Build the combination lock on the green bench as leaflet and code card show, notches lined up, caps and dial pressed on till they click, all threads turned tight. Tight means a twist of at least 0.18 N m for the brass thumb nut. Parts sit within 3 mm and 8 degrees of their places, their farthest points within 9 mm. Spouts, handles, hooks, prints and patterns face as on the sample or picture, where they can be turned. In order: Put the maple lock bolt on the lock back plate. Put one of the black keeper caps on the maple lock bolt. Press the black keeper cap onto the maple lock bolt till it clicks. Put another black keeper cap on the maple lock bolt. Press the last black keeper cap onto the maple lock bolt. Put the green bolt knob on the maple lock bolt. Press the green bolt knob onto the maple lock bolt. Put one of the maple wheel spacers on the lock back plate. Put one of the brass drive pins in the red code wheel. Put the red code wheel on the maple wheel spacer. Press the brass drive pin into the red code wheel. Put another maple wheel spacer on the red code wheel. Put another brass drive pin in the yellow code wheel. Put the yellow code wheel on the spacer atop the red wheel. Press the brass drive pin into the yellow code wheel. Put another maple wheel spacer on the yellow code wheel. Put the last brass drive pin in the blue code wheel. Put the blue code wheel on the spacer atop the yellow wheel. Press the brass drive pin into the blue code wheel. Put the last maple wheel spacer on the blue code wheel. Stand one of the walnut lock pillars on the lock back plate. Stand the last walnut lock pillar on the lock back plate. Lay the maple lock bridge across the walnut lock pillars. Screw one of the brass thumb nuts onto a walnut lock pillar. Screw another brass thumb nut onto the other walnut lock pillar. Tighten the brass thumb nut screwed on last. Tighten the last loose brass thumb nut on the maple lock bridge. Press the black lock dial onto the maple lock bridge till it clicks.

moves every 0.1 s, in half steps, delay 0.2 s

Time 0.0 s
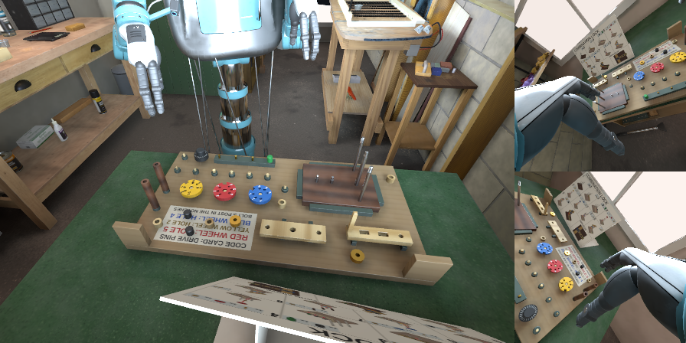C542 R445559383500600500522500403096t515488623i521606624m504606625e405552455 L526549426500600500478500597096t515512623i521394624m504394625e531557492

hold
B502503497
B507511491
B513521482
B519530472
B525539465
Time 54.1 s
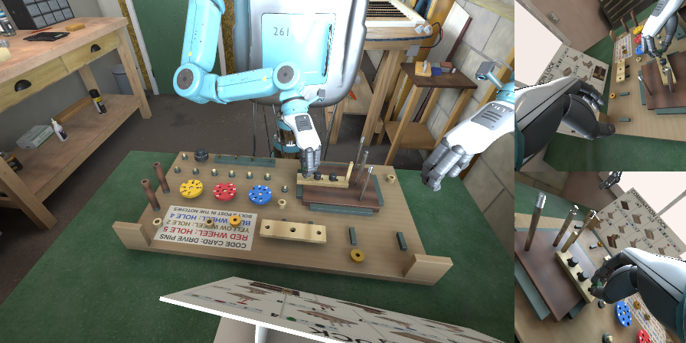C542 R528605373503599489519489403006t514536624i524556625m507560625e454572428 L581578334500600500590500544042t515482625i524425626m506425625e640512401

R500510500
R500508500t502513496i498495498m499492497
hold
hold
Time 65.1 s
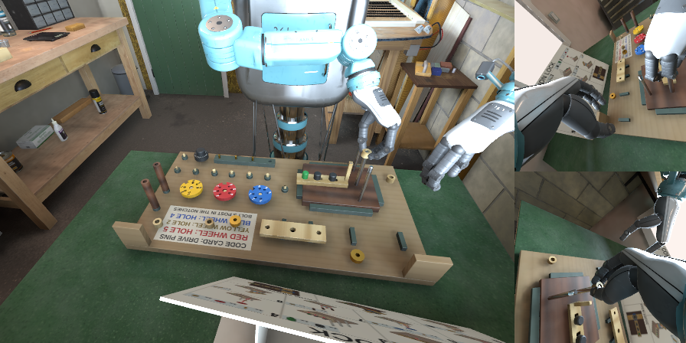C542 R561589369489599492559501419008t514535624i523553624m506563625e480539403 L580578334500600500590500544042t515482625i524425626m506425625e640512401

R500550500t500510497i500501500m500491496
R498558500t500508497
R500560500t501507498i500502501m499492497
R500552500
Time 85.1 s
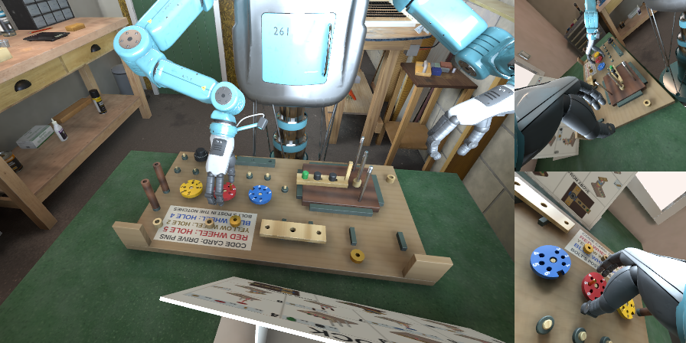C542 R476615365499600498468498405069t515504625i523587625m507588625e423549426 L595579354500600500600500506042t515482625i524425626m506425625e639553416

Rt500504500m500495500
Rt500499500i500499500m500499500
Rt500511499i499494500m500495499
Rt501525496i499489499m500490498
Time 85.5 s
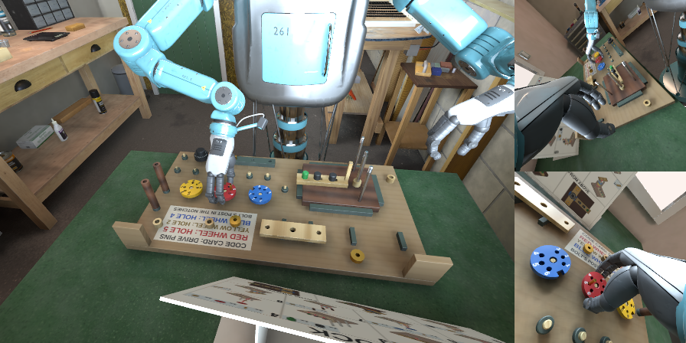C542 R476615365499600498468498405055t515512625i524581625m507582625e423549426 L595579354500600500600500506042t515482625i524425626m506425625e639553416

Rt502533493i498485498m499486497
R500492500t502527494i499487498m499488497
R500482500t502524495
R498472500t501518497i499489499m500490498
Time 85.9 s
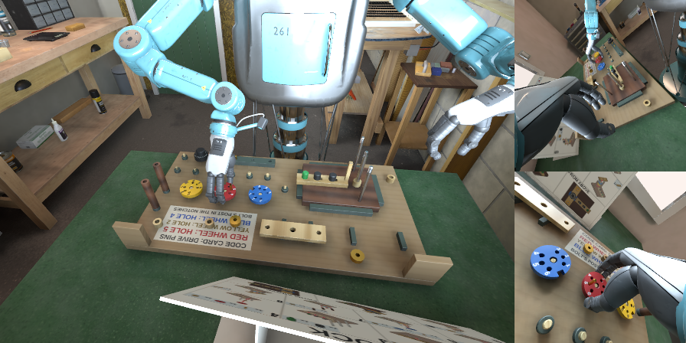C542 R476615365499600498468498405051t515514624i524580625m506581625e423549426 L595579354500600500600500506042t515482625i524425626m506425625e639553416

R502466500502498500500t501513498i499491499m501493499
R512454500502494500500t500510499i499493499m501495499
R524444499500488500500t500508500i499495500m500496500
R547442501500478500500t500506500i499496500m500497500
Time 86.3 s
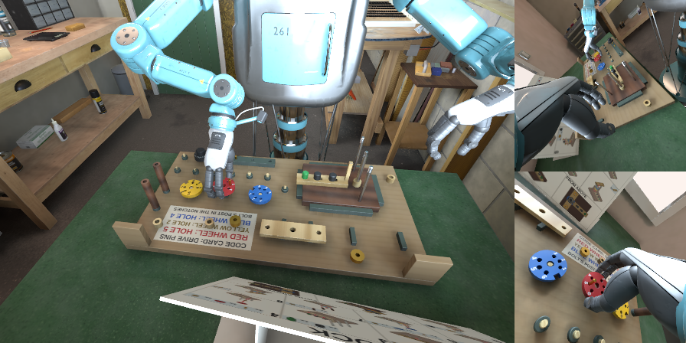C542 R476609365499600498469498405052t515514624i524580625m506580625e422547426 L595579354500600500600500506042t515482625i524425626m506425625e639553416

R570446502500470500500e518476468
R582454502500464500500t501509499m500496499e527478464
R586462503500462500500t501512499i500494500m500495499e532482465
R586466503500462500500t501513499
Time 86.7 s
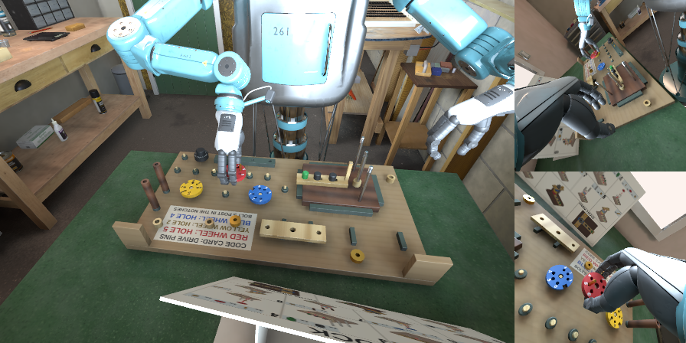C542 R484599365500600498480498402053t515512625i524580625m506581625e423542421 L595579354500600500600500506042t515482625i524425626m506425625e639553416

R584470504500462500500i499493499
R584474502500462498500t501512499
R584476504502462498500t501510499i499494499
R586476503500462500500e545482471
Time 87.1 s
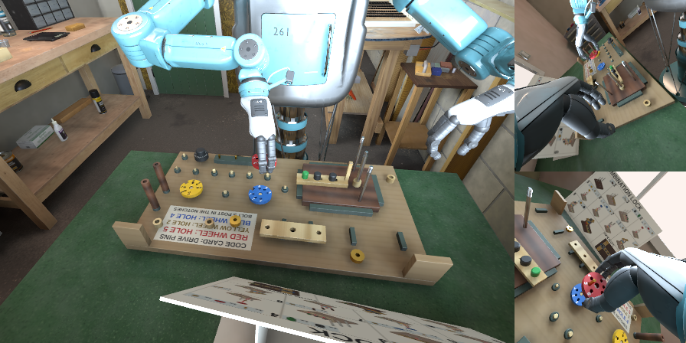C542 R502591366500600498508498400052t515513625i524580626m506580625e431539414 L595579354500600500600500506042t515482625i524425626m506425625e639553416

R586478503500462500500t501509499m500496499e549480470
R586482503500462500500e550484474
R584484504500462498500t501511499e551488478
R584484502500462498500e553486479
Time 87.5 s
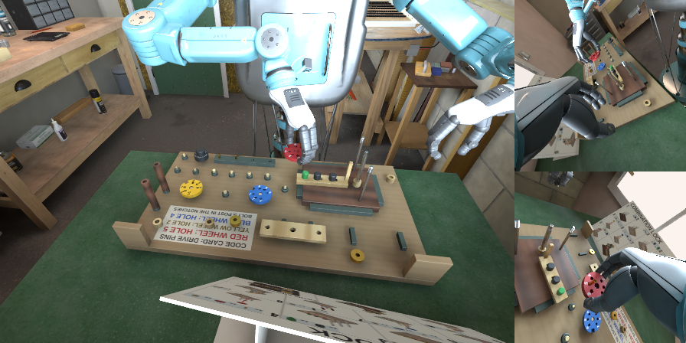C542 R520586366500600498535498407053t515513625i524580625m506580625e441536408 L595579354500600500600500506042t515482625i524425626m506425625e639553416

R584488504500462498500t501512499m500495500e557488480
R584490504500462500500
R582494502500464500500
R572498502500468498500t501511499
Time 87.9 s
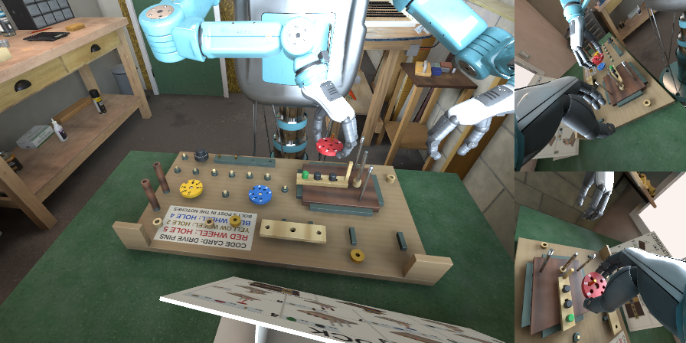C542 R538582367501600499560498420053t515512624i524580625m506580625e453533403 L595579354500600500600500506042t515482625i524425626m506425625e639553416

R560502502500472498500
R545510501500480500500t501510499m500496499
R531516502500486500500i499495500
R516514501t501509499
